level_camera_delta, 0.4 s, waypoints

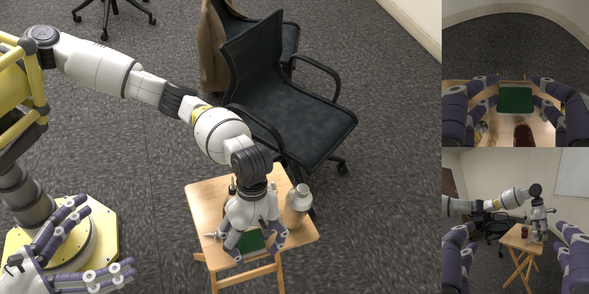R -287 818 387, 75 11 66, 66 -2 -75, 202, tips 29 -117 235, 29 116 235, -29 116 235, -29 -116 235. L 111 1030 457, 7 97 -24, -95 0 -31, 82, tips 29 54 235, 29 -54 235, -29 -53 235, -29 54 235. Camera 1739, 1 77 64, 100 -1 0

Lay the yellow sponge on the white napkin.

R500500500500500500500 L500510500500500500499t500500500i500500500m500504500r500497499
